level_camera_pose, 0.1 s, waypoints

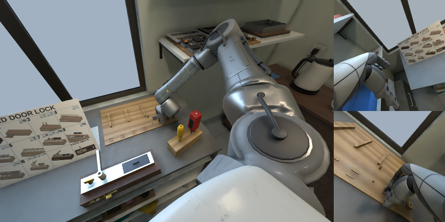R -39 641 541, 0 100 0, -41 0 91, 4, tips 17 35 122, 19 65 123, 7 47 75, -10 44 67. L -619 197 -129, 0 100 0, 63 0 -78, 104, tips 9 10 133, 25 -112 135, 7 -113 135, -11 -113 131. Base. Head -39 46. Camera 663, 0 72 70, 100 0 0
R490660385500600500459500591004t500500500i500500500m500500500r500500500 L345549218500600500563500422104t500500500i500500500m500500500r500500500 B500500500 E500500

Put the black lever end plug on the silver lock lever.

R490660385500600500458500591000t501509497i501492497m500500496r500501498 E504500
